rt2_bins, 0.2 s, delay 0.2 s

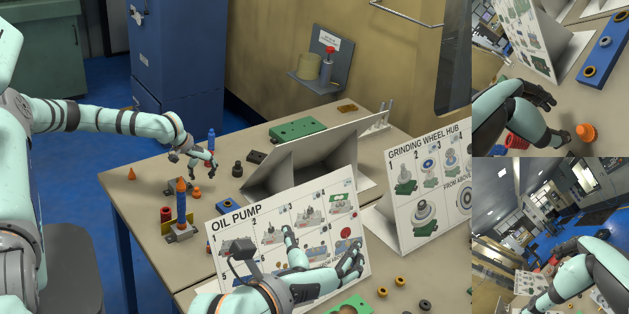R 454 -358 1327, 58 81 -7, 81 -59 -7, 81, tips 13 -10 103, 18 89 104, 3 90 105. L 510 303 932, 0 0 -100, -100 8 0, 41, tips 13 -12 105, 20 -66 106, 5 -66 105. Base. Camera 149 -716 1788, 34 74 -59, 92 -38 6

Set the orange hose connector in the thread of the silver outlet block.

0 128 128 128 128 128 128 0 128 128 128 128 128 128 128 128 128 124 126 128 128 127 141 125 128 128 128 128 128 128 128 128 128 128 128 128
